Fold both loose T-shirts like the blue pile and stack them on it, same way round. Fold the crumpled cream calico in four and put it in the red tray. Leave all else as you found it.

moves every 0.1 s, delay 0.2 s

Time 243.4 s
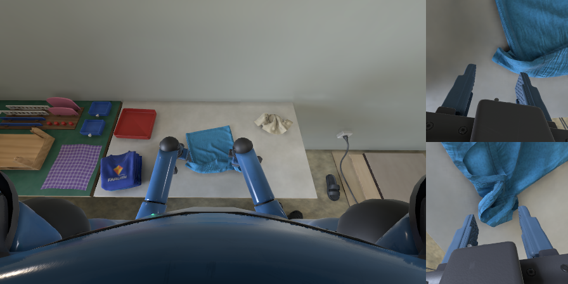C562 R529714336502599517520483597057e552653249 L460714339507598518597498474053e445653248

R502504498498511501500 L516506501495516500500
R502505498498511501500 L516506501496515499495
R502505498498511502500 L515505501496515499500
R503504497498511502497 L515505501495515499500
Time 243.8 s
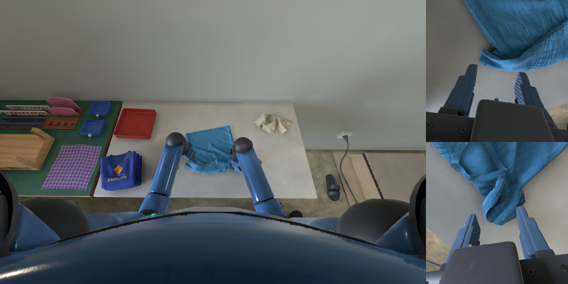C562 R530716335503599513536487592052e551653250 L467717340510599509588495452048e446653255

R503504497498511501500 L515505502495515499500
R502504497497511501500 L515506501495515499496
R502504498497511501500 L515506501495515499500
R502504498498511501496 L515506501496515499500
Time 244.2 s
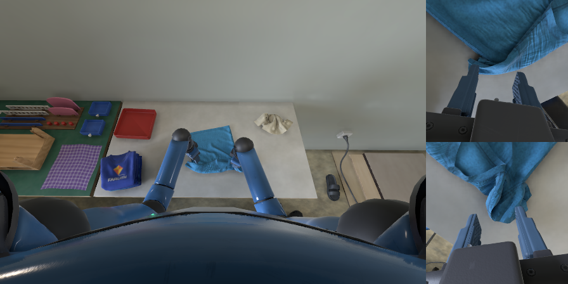C562 R531718334502600509552491585049e551653251 L474720340512599499574490434044e448652263

R502504498498511501500 L514505501496515500500
R502505497498511501500 L514505501495515500495
R502505497498510501500 L514505502495515499500
R502504498498510501496 L515505502496515499500
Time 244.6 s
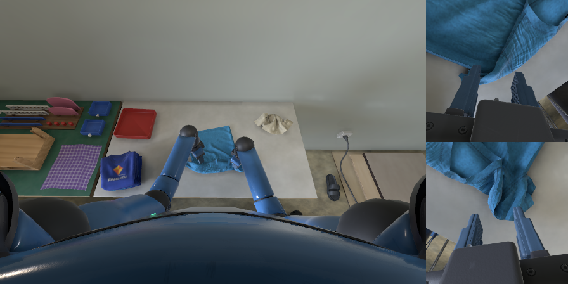C562 R532720333502600505566495575045e551653252 L481723341511599489557484419039e452650271

R502504498498511501500 L514505501496515499500
R501504498497511501500 L514505501495515499497
R501503498498509501500 L511504501496512500500
R501502499499506501500 L508503501498508500500
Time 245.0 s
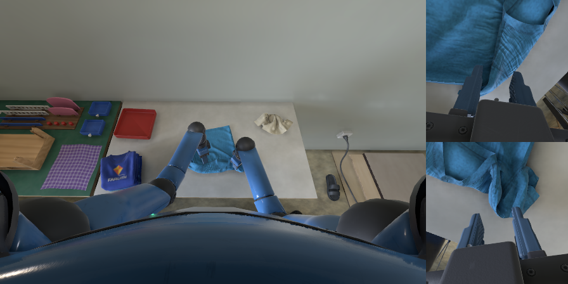C562 R533722332501600501577498563041e551653253 L487725341509597479537477410036e456647280

L504501500499504500500
R500500499500501500500
hold
hold
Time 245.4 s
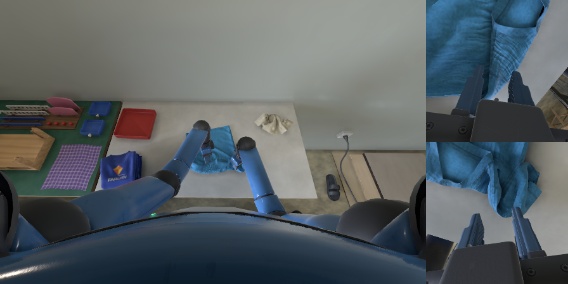C562 R533723331500600500582500557041e551653254 L490726342507597475527474407036e459643285

R499504500500501500497 L500504500499499499500
R499510500500502500494 L501510500498499499497
R498516501500503500500 L502515500498499499500
R497520501500505500492 L502518500497498499500
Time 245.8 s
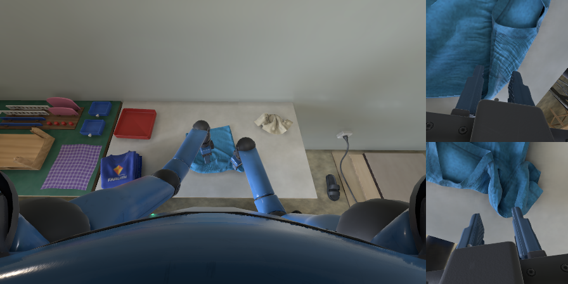C562 R533724331500600500583500556041e551653254 L490728342508596474527473408036e460643286

R497521500500505500500 L502519500496498499500
R497521500500505500500 L502519500497498498497
R497517500500504500500 L502516500498498498500
R498512500501503500500 L501510498498498500500e512468535
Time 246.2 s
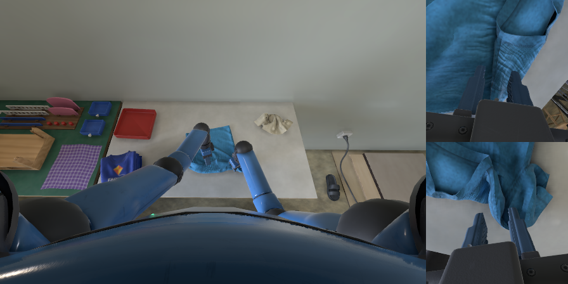C562 R532733331500600500586500550032e550653256 L491736342510595469529468410030e462638295

R499506500 L500503498499499500500e508478523
hold
hold
hold
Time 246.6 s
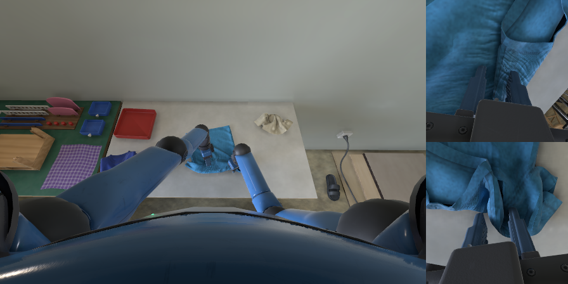C562 R531738331500600500588500547032e549653258 L491739341512594468531466411030e466627307

hold
hold
R500500500500500500492 L501500499500500500490e499505495
R500500500500500500486 L501500498500500500490e497511489
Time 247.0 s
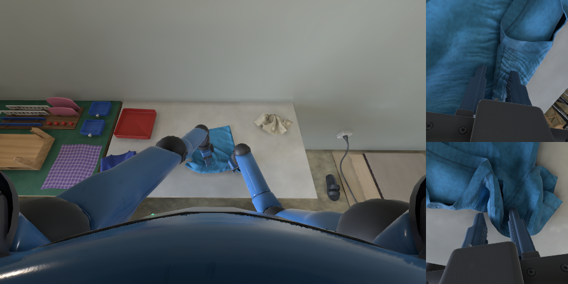C562 R531737332500600500588500547032e550653258 L491739341512594468530466411030e466626308

L501499497500500500490e496514486
R499499499500500500480 L501499497500500500490e496513486
L501499497
R499500499500500500495 L501499497500500500488
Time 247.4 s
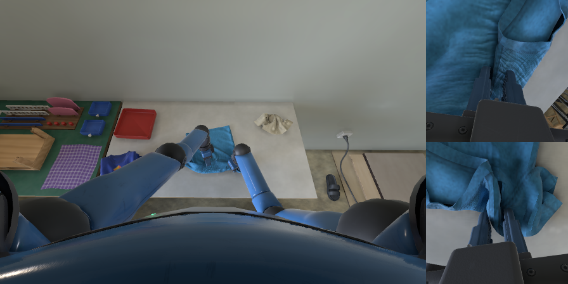C562 R531738331500600500588500547013e549653258 L492739340512594468530466411020e465630304

L501499497
R500500500500500500495 L501499497500500500493
L501499497
R499500499 L501498498500500500495
